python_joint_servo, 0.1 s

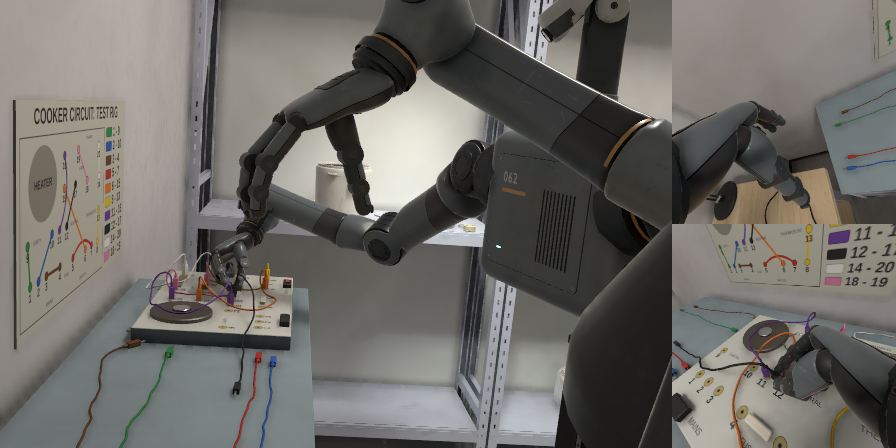R joints 10 48 43 60 77 -98 -19, 429 -605 64, -3 68 -73, 100 -4 -8, 0, tips 17 35 124, 24 56 126, 6 45 63, -14 43 56. L joints 63 71 -31 124 71 -97 60, 547 184 372, 0 0 -100, -100 0 0, 96, tips 17 13 122, 29 -106 123, 6 -107 125, -18 -107 121. Torso joints 689. Base. Camera 769 811 468, -37 -91 -17, -93 36 8
right.servo_j([0.177, 0.838, 0.754, 1.053, 1.346, -1.718, -0.339])
right.gripper.move(0.000)
right.move_thumb(0.017, 0.035, 0.124)
right.move_index(0.024, 0.056, 0.126)
right.move_middle(0.006, 0.045, 0.063)
right.move_ring(-0.014, 0.043, 0.056)
left.servo_j([1.108, 1.232, -0.540, 2.170, 1.242, -1.694, 1.051])
left.gripper.move(0.096)
left.move_thumb(0.017, 0.013, 0.122)
left.move_index(0.029, -0.106, 0.123)
left.move_middle(0.006, -0.107, 0.125)
left.move_ring(-0.018, -0.107, 0.121)
torso.move(0.689)
base.move(0.000, 0.000, 0.000)

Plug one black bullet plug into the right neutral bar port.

right.servo_j([0.183, 0.842, 0.747, 1.042, 1.342, -1.714, -0.345])
right.move_thumb(0.020, 0.058, 0.115)
right.move_index(0.022, 0.034, 0.115)
right.move_ring(-0.013, 0.043, 0.056)
left.servo_j([1.111, 1.230, -0.542, 2.168, 1.240, -1.695, 1.050])
